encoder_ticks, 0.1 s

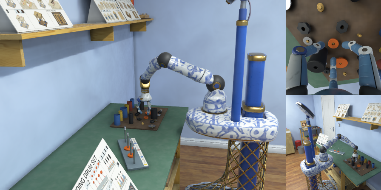R joints -9 60 -46 88 50 55 -6, 550 -178 66, -1 1 -100, 68 -74 -1, 51, tips 0 -34 147, 29 17 147, -29 17 147. Torso joints 531. Base. Camera 43 1728 772, 26 -93 -28, -97 -26 -3
1940,2730,1525,3054,2618,2668,1985,51,0,-34,147,29,17,147,-29,17,147,531,0,0,2048

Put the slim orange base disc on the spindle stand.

1948,2752,1545,3058,2636,2632,1974,51,0,-34,147,29,17,147,-29,17,147,531,0,0,2048
